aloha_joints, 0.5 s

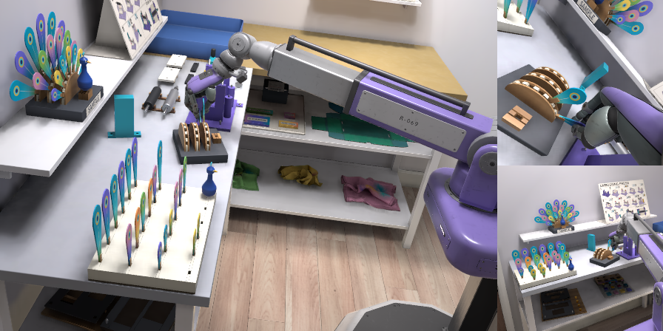R joints 23 96 203 22 -67 -45, 779 -237 39, 1 -7 -100, 96 29 -1, 0, tips 15 41 121, 24 52 120, 6 54 122, -8 29 64, -17 31 57. Torso joints 493. Base. Camera 611 1123 698, 1 -86 -51, -99 -7 11
[0.408, 1.684, 0.203, 0.382, -1.161, -0.780, 0.00, 0.015, 0.041, 0.121, 0.024, 0.052, 0.120, 0.006, 0.054, 0.122, -0.008, 0.029, 0.064, -0.017, 0.031, 0.057, 0.493, 0.000, 0.000, 0.000]

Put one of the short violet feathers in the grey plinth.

[0.409, 1.681, 0.204, 0.383, -1.159, -0.783, 0.00, 0.015, 0.039, 0.121, 0.024, 0.053, 0.120, 0.006, 0.055, 0.122, -0.008, 0.029, 0.065, -0.017, 0.031, 0.057, 0.493, 0.000, 0.000, 0.000]
